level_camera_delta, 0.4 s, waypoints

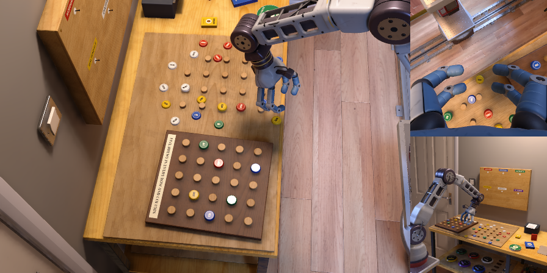R 152 1238 785, 41 86 -30, -60 1 -80, 46, tips 18 -31 130, 18 30 130, -18 30 130, -18 -30 130. Base. Camera 1370, -5 88 48, 100 6 0

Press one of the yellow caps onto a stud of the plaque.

R502582496499500500501t500500500i500500500m500500500r500500500
